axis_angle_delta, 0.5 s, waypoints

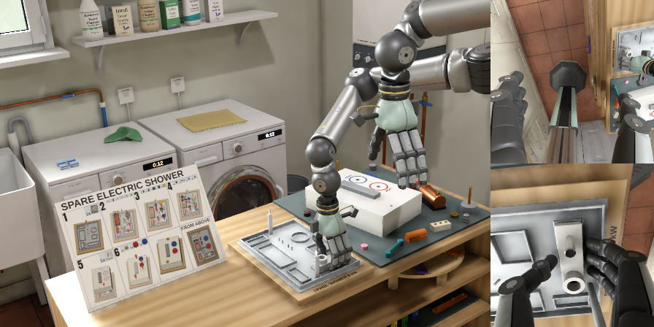R 480 -323 47, -3 3 -100, -23 97 4, 40, tips 0 -30 145, 23 28 147, 0 28 147, -23 28 147. L 484 -28 438, 0 0 -100, 0 -100 0, 126, tips 0 76 145, 23 -74 147, 0 -74 147, -23 -74 147. Base. Camera 1073 896 903, -27 -88 -38, -95 31 -6

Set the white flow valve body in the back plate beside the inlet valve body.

right position: -1.4 -2.8 6.3; rotation: 0.02 -0.01 -1.00 4.4; gripper: 4.6; thumb: 0.0 -0.4 0.0; index: 0.0 0.5 0.0; middle: 0.0 0.4 0.0; ring: 0.0 0.4 0.0
left position: 0.0 0.0 0.0; rotation: -0.69 -0.73 -0.02 0.1
base: 0.0 0.0 0.0
